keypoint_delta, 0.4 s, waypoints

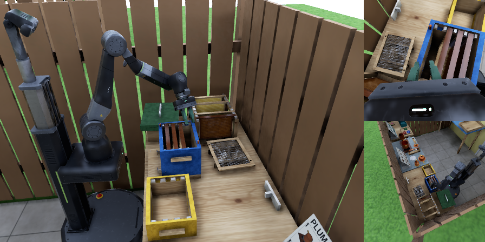R 22 708 1161, 25 83 -50, -89 -1 -46, 26. Base. Camera 948, -1 52 85, 100 3 0

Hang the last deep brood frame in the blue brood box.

R528499542535502565558501522 B500500500
